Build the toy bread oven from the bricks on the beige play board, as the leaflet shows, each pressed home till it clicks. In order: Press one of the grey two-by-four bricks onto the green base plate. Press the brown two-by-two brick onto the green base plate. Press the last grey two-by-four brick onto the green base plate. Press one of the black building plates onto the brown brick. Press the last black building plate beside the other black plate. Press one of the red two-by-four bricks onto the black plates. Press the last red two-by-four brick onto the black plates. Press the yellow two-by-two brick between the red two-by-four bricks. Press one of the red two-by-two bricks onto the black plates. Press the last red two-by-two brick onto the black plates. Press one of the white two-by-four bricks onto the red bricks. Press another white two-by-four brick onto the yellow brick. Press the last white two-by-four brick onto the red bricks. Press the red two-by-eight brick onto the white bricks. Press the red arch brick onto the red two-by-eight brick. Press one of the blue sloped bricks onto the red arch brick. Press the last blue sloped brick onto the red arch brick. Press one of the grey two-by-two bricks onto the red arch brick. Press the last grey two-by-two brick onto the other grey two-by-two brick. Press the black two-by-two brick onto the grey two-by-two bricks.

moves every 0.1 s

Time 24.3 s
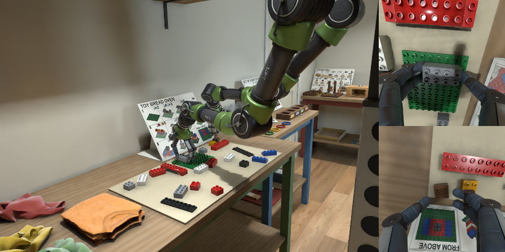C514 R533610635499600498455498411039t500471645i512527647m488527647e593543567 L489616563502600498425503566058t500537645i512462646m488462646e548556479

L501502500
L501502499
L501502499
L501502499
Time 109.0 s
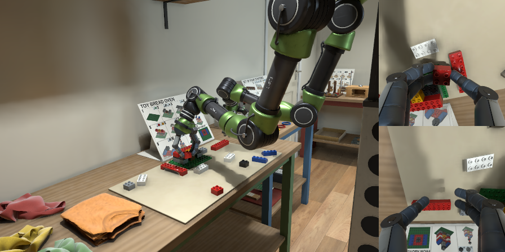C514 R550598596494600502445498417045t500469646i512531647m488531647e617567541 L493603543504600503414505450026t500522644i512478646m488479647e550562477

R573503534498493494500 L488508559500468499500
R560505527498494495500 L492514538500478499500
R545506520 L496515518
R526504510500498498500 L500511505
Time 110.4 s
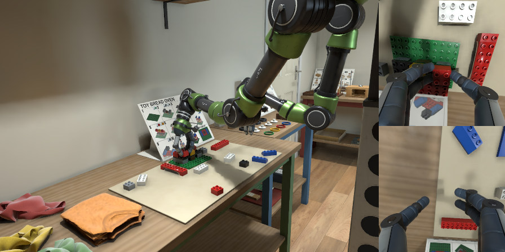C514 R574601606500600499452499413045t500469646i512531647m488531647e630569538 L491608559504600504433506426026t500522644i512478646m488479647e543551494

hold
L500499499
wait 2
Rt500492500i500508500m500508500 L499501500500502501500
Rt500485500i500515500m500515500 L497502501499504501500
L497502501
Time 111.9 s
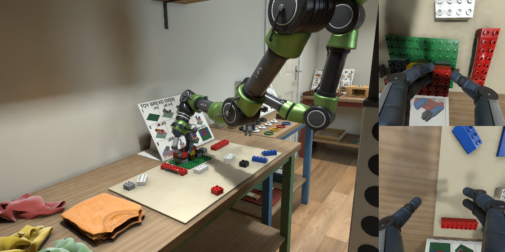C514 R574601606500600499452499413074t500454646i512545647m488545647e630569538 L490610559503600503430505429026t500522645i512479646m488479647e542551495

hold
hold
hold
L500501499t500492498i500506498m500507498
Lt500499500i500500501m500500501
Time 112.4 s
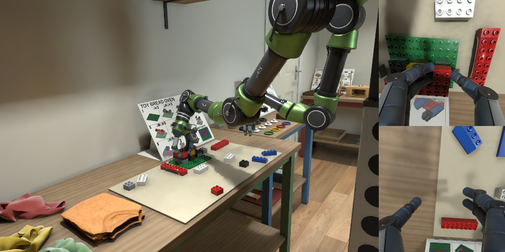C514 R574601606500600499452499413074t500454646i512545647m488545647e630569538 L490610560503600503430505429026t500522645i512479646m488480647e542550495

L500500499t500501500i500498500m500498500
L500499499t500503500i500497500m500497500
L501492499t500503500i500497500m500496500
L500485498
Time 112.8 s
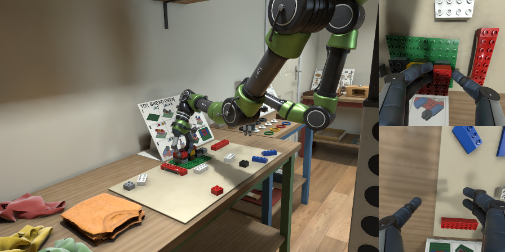C514 R574601606500600499452499413074t500454646i512545647m488545647e630569538 L489609559503600503430505429032t500525645i512476646m488477647e542551495

L498481496499499501500i500499500
L495483493t500501500i500499500m500497500
L489489489498498502500i500499500
L485497487497497503500t500501500
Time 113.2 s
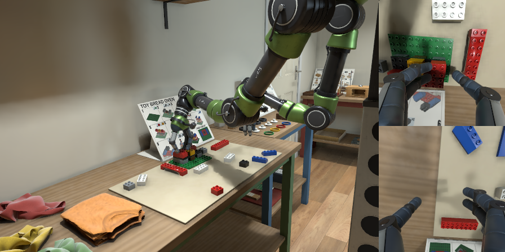C514 R574601606500600499451499413074t500454646i512545647m488545647e630569538 L487604557502600502431502428036t500527645i512474646m488474647e542551494

L488504489i500499500
L493509493
L498513497
L500514498
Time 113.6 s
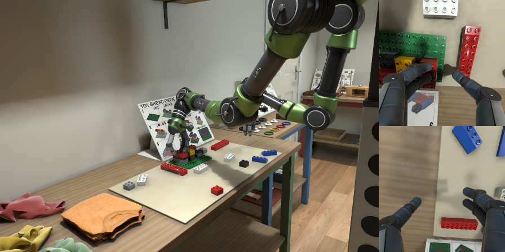C514 R574601606500600499452499413074t500454646i512545647m488545647e630569538 L484606556500600500432500426036t500527645i512474646m488474646e541550494

L501515498
L501517498i500499501
hold
Li500497502m500496502
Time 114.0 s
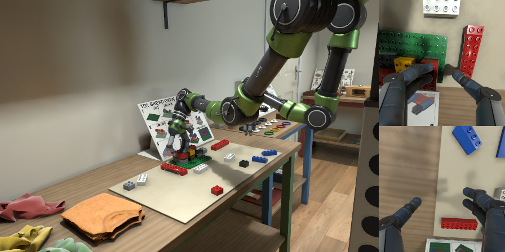C514 R575601606500600499452499413074t500454646i512545647m488545647e630569538 L484607556500600502432501426034t500527645i512476645m488476645e540550494

Li500495503
Lm500495503
Li500494503m500494503
Lm500493503
L501509498t500503500i500490503m500489503
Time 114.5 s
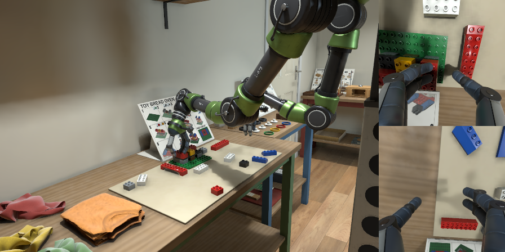C514 R574601606500600499452499413074t500454646i512545647m488545647e629569538 L484607556501600502432502427034t500527645i512476645m488476645e540550494

L501499498i500488504m500488503
L502491497i500488504m500488503
L504485496499500502500i500488503m500488503
L512483483501501502500i500490502
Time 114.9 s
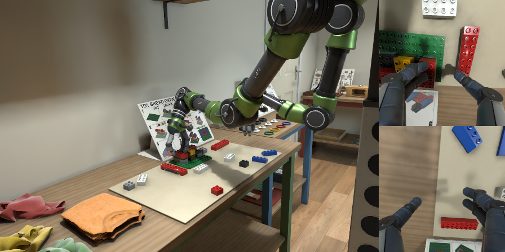C514 R574601606500600499451499413074t500454646i512545647m488545647e629569538 L484605555500600501432501426048t500530645i512466649m488465648e541551493

L525485462503502503500
L535490441503503503500i500504499m500504499
L541495430503504503500i500507498m500507498
L543499426502504502500i500507498m500507498
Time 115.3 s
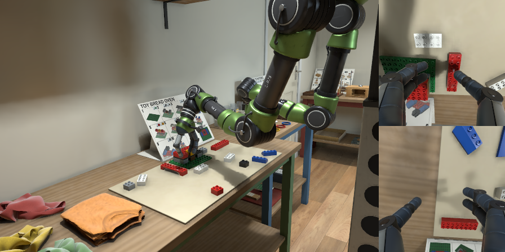C514 R574601606500600499451499413074t500454646i512545647m488545647e630569538 L493602540497600505430501429047t500530645i512466648m488466648e550562477

L543502426501504501500
L543504426500504500500
L543505426499504499500
L543507426498504498500
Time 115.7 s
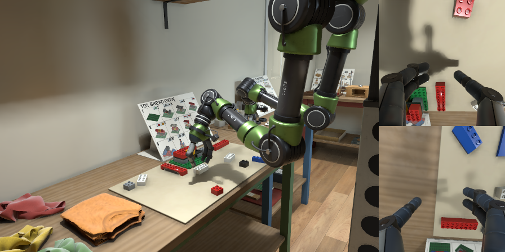C514 R574601606500600499451499413074t500454646i512545647m488545647e630569538 L507603512497600506426502432043t500530645i512470647m488470647e565570453

L543509427497504497500
L538511436497504497500
L529513451497503497500
L519512469497502497500
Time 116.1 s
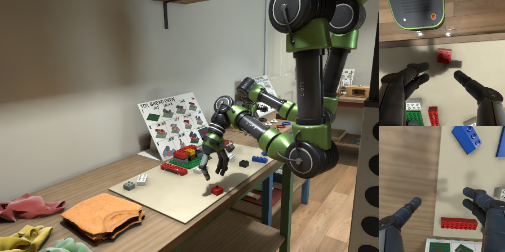C514 R574601606500600499451499413074t500454646i512545647m488545647e630569538 L518607491500600503424502435043t500530645i512470647m488470647e578570433

L510508484
hold
hold
hold
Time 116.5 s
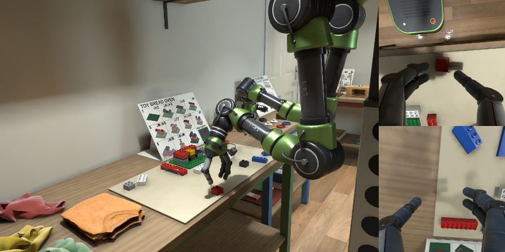C514 R574601606500600499452499413074t500454646i512545647m488545647e629569538 L520608489501600501423502436043t500530645i512470647m488470647e580569429

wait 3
L501500500
hold
hold
L501511500500499500500
L502522500
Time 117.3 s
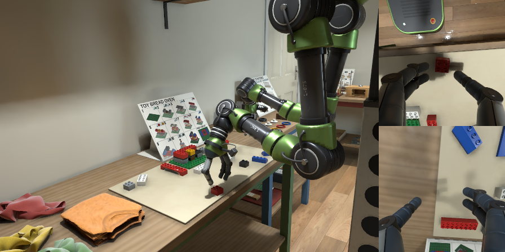C514 R574601606500600499452499413074t500454646i512545647m488545647e629569538 L520610489502600501424502436043t500530645i512470647m488470647e580569429

L502528500
L501525500
L500516500
L501508499
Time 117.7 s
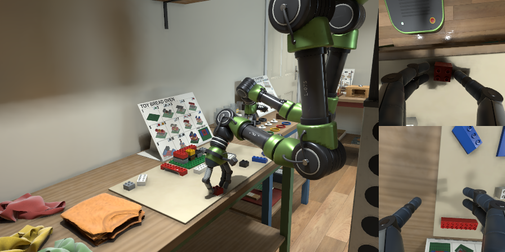C514 R574601606500600499452499413074t500454646i512545647m488545647e629569538 L520618489502600501424502435043t500530645i512470647m488470647e581569428

hold
L501501499
hold
hold
Lt500495500i500506500m500505500
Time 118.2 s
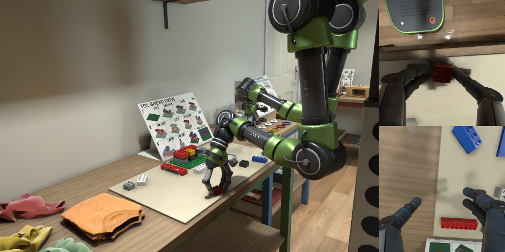C514 R574601606500600499452499413074t500454646i512545647m488545647e629569538 L520618489502600501424502435043t500530645i512470647m488470647e581569428

hold
Li500506500m500505500
Lt500495500i500506499m500505500
Lt500495500i500506500m500505500
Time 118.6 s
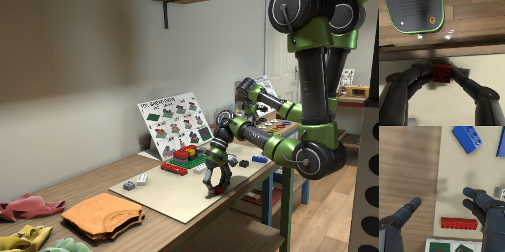C514 R574601606500600499452499413074t500454646i512545647m488545647e629569538 L520618489502600501424502435030t500524645i512477647m488476647e581569428

Li500506500m500505500
Lt500499500i500501500m500501500
Lt500494498i500505498m500504499
Lt500487495i500509496m500509497
Lt500483494i500513496m500512496
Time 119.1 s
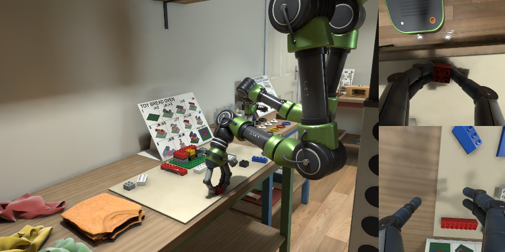C514 R574601606500600499452499413074t500454646i512545647m488545647e629569538 L520618489502600501424502435027t500523645i512479647m488478647e581569428

L500494501501500501500i500513496
L500486503502500502500m500513496
L498475515505499504500
L494466534508498506500
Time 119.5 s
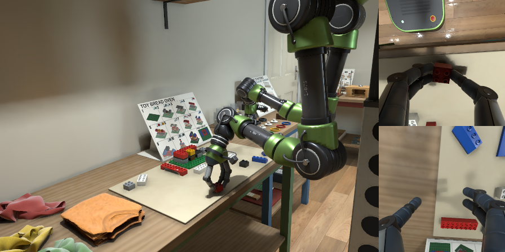C514 R574601606500600499452499413074t500454646i512545647m488545647e629569538 L520616490500600503424502435026t500522645i512478647m488478646e581569428

L490464553510497507500
L487468567510497506500
L486474574509497505500
L485480578508497503500
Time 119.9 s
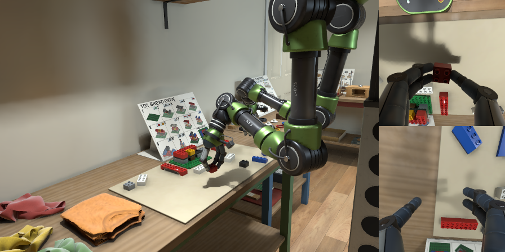C514 R574601606500600499451499413074t500454646i512545647m488545647e629569538 L517605508493599513426504433026t500522645i512478647m488478646e572570441

L485484580507497501500
L484487580505497499500
L484490580504497498500
L484493581503497498500
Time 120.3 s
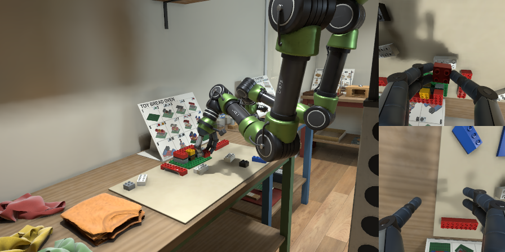C514 R574601606500600499452499413074t500454646i512545647m488545647e630569538 L512600538492598520429508431026t500522645i512479647m488478646e562568463

L484496581502498497500
L483499581500498495500
L485504573496498494500
L488511558491498493500
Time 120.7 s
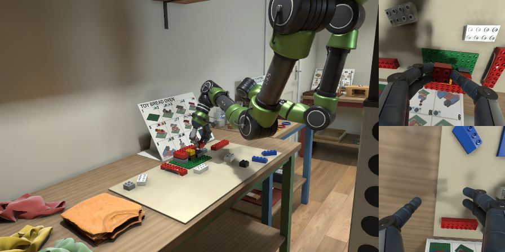C514 R574601606500600499452499413074t500454646i512545647m488545647e630569538 L508600565496598519431511429026t500522645i512479647m488478646e553558488

L490517544487498492500
L494518529488499493500
L497517515492500496500
L500514504
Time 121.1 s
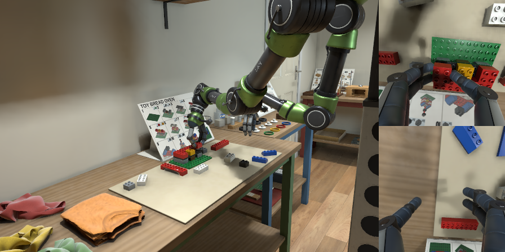C514 R574601606500600499452499413074t500454646i512545647m488545647e630569538 L506605577503600506433506426026t500522645i512479647m488478646e547542507

hold
L500503498500500500500
hold
hold
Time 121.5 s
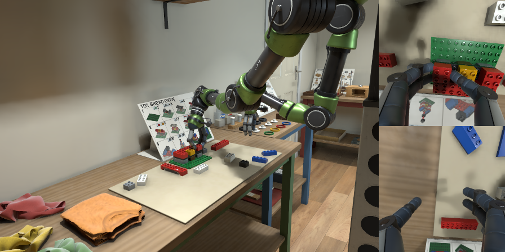C514 R574601606500600499452499413074t500454646i512545647m488545647e630569538 L506608578503600504432505426026t500522645i512479647m488478646e546541508

hold
hold
hold
L501498498
hold
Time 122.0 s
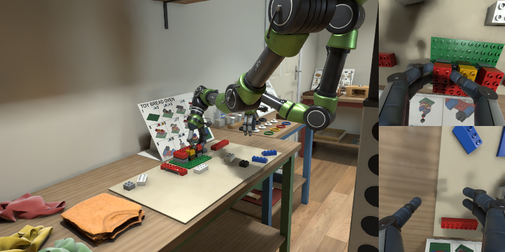C514 R574601606500600499451499413074t500454646i512545647m488545647e630569538 L506608578503600504433505426026t500522645i512479647m488478646e546541508

L500498498
L500499498
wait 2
L500501499500499500500
L499502500
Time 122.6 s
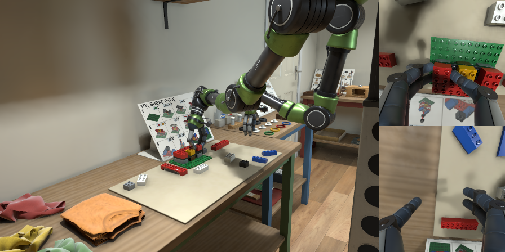C514 R574601606500600499452499413074t500454646i512545647m488545647e630569538 L506608578503600504433505426026t500522645i512479647m488478646e546541508

L499502500499499500500
L499502500
hold
L500501499
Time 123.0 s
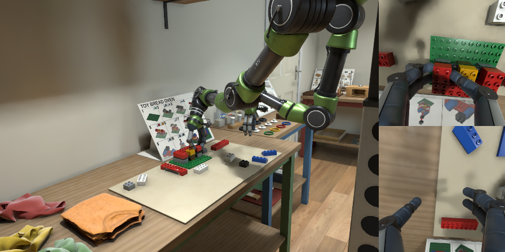C514 R574601606500600499452499413074t500454646i512545647m488545647e630569538 L505609578503600503433504426026t500522645i512479647m488478646e546540509

L500501499
L500501499
L500502499
L500502498t500486495i500514495
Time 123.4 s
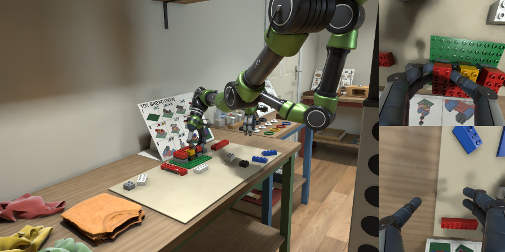C514 R574601606500600499451499413074t500454646i512545647m488545647e630569538 L505609578503600503433504426026t500521645i512478647m488478646e546539510

L500502498
hold
hold
Lt500490497i500511497m500510497
L500500498t500497499i500504499m500504499
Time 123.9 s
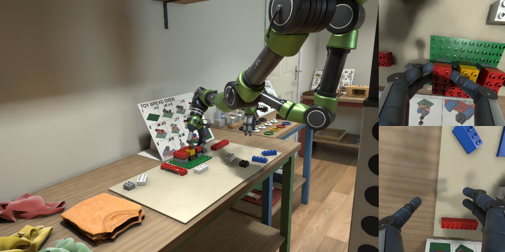C514 R574601606500600499451499413074t500454646i512545647m488545647e630569538 L505610578503600503433504425026t500521644i512478647m488478646e545539510

Lt500501500i500499500m500499500
L500498498t500502500i500498500m500498500
L500490498t500504500i500497500m500497500
L500481497
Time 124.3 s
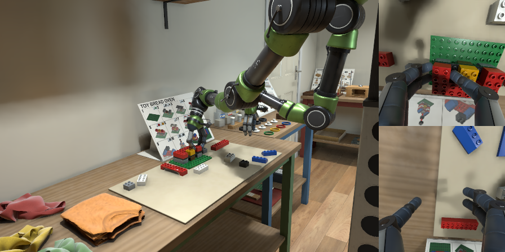C514 R574601606500600499451499413074t500454646i512545647m488545647e630569538 L505609578503600503433504426029t500522644i512476647m488475647e546539509

L498478496499500502500m500498500
L496481493496500504500t500502501i500498500
L493489489491501508500t500502501
L490496487488501510500
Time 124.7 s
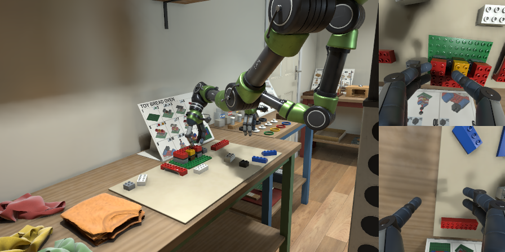C514 R574601606500600499452499413074t500454646i512545647m488545647e630569538 L504603577500600500433501426035t500526645i512474647m488473647e546540509

L492504489489501509500
L495509493t500501500
L498512496
L500514497
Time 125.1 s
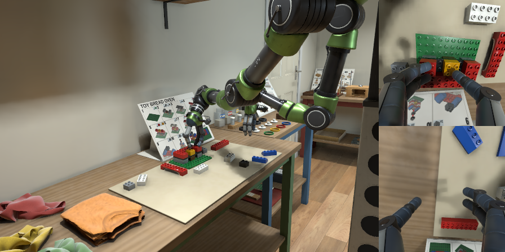C514 R574601606500600499452499413074t500454646i512545647m488545647e630569538 L501605574491599490433486427037t500527645i512474647m488474647e546537512

L501515498
L501516497
L500515497
Li500494502m500494502
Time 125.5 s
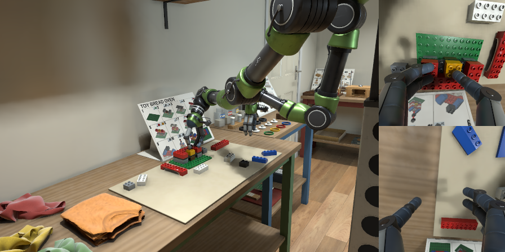C514 R575601606500600499452499413074t500454646i512545647m488545647e630569538 L501606574491599491433488427032t500528645i512478644m488478645e546536513

Li500492503
Li500491503m500491503
Li500490504m500490504
Li500488504m500489504
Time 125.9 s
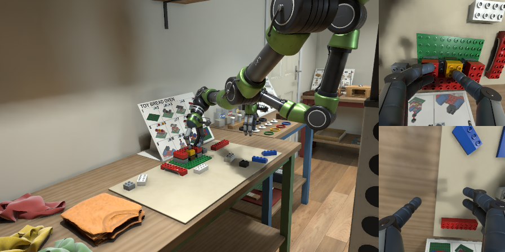C514 R575601606500600499452499413074t500454646i512545647m488545647e629569538 L501607575492599492433488427032t500528645i512479644m488479644e546536513

L500508496t500503500i500484504m500484504
L500498496i500483504m500483504
L499491495498500501500i500482504m500482504
L498485495499501501500i500483503m500483503
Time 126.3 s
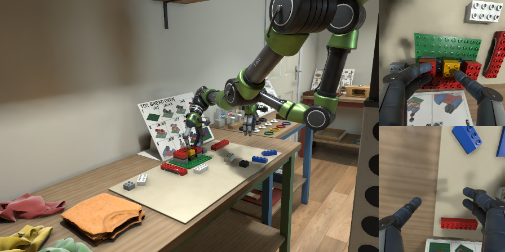C514 R574601606500600499452499413074t500454646i512545647m488545647e629569538 L500606573492599491433488427041t500530645i512472647m488472647e546537512

L490483484500506499500i500486502m500486502
L474485465500513498500i500495500
L458490446501520496500i500507499m500507499
L448496436501524495500i500511498m500511498
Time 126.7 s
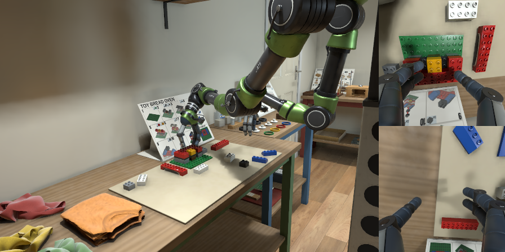C514 R574601606500600499451499413074t500454646i512545647m488545647e630569538 L493601566493599492424489436053t500531645i512461648m488460649e545546502

L445500432502526495500
L445502432502527496500m500506499
L445503433502527496500
L445504433502527497500i500501500
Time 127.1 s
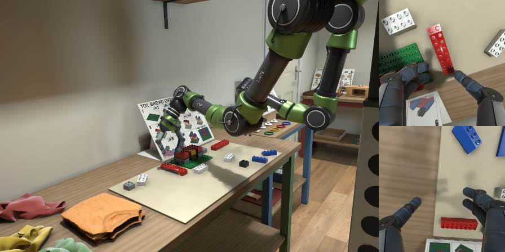C514 R574601606500600499451499413074t500454646i512545647m488545647e630569538 L474602545498600496408496461044t500531645i512470647m488470647e542557484

L446507434503526497500
L447510434503526497500
L453512441503523498500
L463514454503518499500
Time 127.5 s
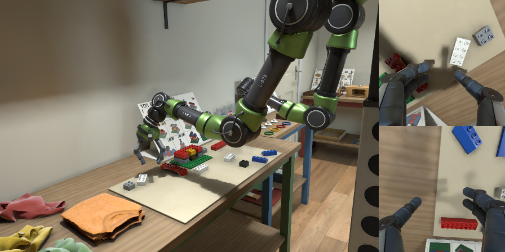C514 R574601606500600499451499413074t500454646i512545647m488545647e630569538 L455605524502600499401502490043t500531645i512470647m488470647e538560472

L476512471502512500500
L488507485
L496503494
hold
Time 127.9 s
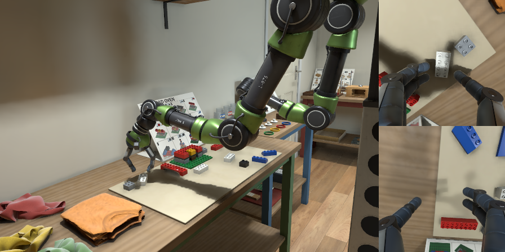C514 R574601606500600499451499413074t500454646i512545647m488545647e630569538 L449608517502600500400502501043t500531645i512470647m488470647e536561468

hold
hold
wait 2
L501500501
hold
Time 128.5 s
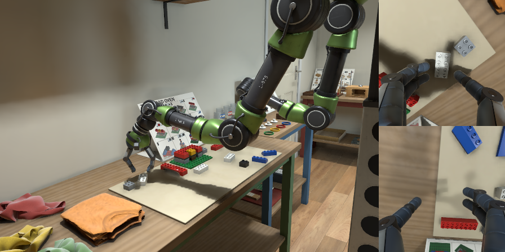C514 R574601606500600499452499413074t500454646i512545647m488545647e630569538 L449608517502600500400502500043t500531645i512470647m488470647e536561468

hold
L501499500
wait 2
L502511499
L502522498
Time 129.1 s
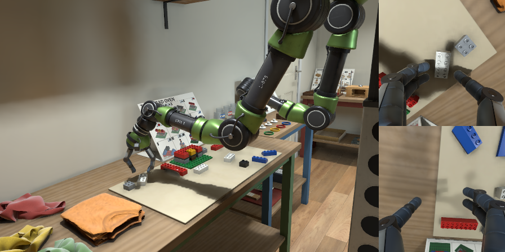C514 R574601606500600499452499413074t500454646i512545647m488545647e630569538 L449610518502600500400502500043t500531645i512470647m488470647e536561468

L502527498
L501524499
L501516499
hold
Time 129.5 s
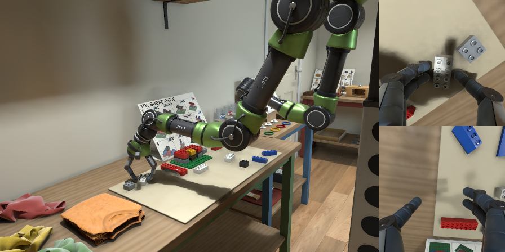C514 R574601606500600499452499413074t500454646i512545647m488545647e630569538 L449617517502600500400502500043t500531645i512470647m488470647e537561468

hold
hold
hold
Lt500495500i500505500m500506500
hold
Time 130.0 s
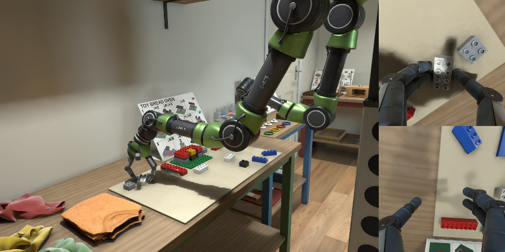C514 R574601606500600499452499413074t500454646i512545647m488545647e630569538 L449618517502600500400502500039t500529645i512472647m488473647e537561467

Lt500495500i500505500m500506500
Lt500495500i500505500m500506500
Lt500495500i500505500m500506500
Lt500495500i500505500m500506500
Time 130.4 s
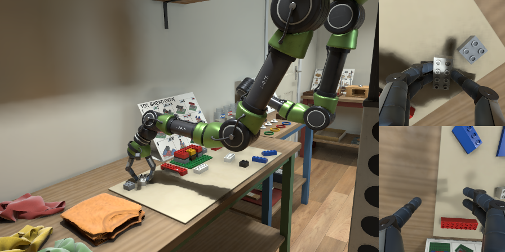C514 R574601606500600499452499413074t500454646i512545647m488545647e630569538 L449618517502600500400502500029t500524646i512477647m488478647e537561467

Lt500501500i500502500m500501499
Lt500494498i500504499m500506498
Lt500488496i500509497m500511496
Lt500482494i500512496m500514496
